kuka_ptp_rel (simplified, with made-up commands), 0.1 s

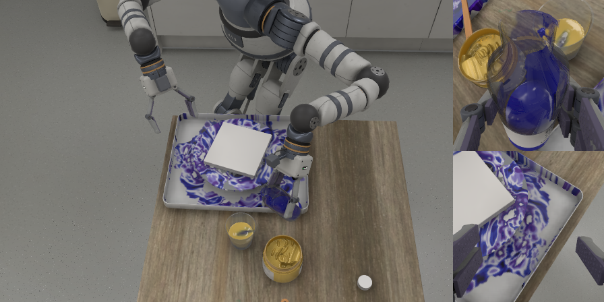R joints 125 -7 97 61 -77 -66 -12, 471 210 163, 10 57 -82, 98 -18 0, 100. L joints 143 100 75 105 70 72 2, 422 571 113, 56 25 -79, 2 -96 -29, 54. Torso joints 368. Camera 885 1008 1194, -35 -49 -80, -76 65 -6

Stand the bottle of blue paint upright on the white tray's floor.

R: PTP_REL {A1 -0.08, A2 0.00, A3 -0.03, A4 -0.01, A5 0.00, A6 0.03, A7 -0.03}
L: PTP_REL {A1 0.30, A2 1.80, A3 0.55, A4 -0.57, A5 4.27, A6 -1.00, A7 -5.47}
L: GRIP(50.0)
